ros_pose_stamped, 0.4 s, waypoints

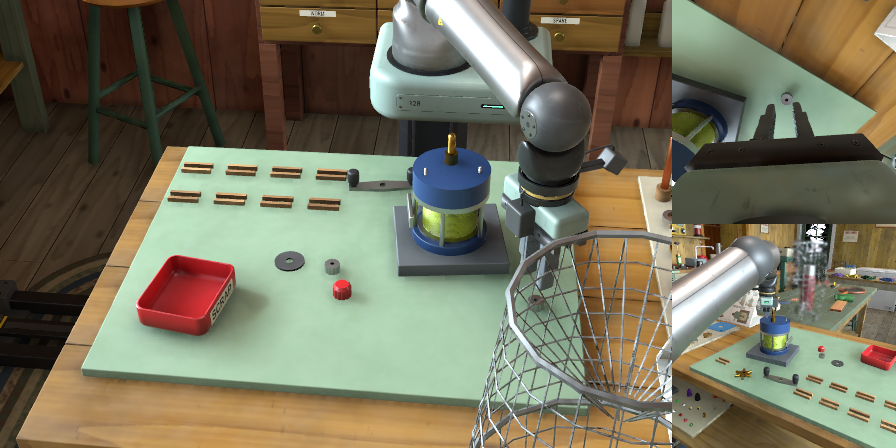R 708 171 69, 0 0 -100, 84 55 -1, 24. Base. Camera 1685 81 855, -79 -13 -59, -14 99 -3
pose: {position: {x: 0.7078, y: 0.1714, z: 0.0691}, orientation: {x: -0.475, y: -0.880, z: 0.003, w: 0.001}}
gripper: {position: 0.0244}
base: {forward: 0.0000, left: 0.0000, turn_left: 0.000}

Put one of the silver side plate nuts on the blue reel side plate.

pose: {position: {x: 0.7113, y: 0.1742, z: 0.0526}, orientation: {x: -0.387, y: -0.922, z: 0.001, w: -0.003}}
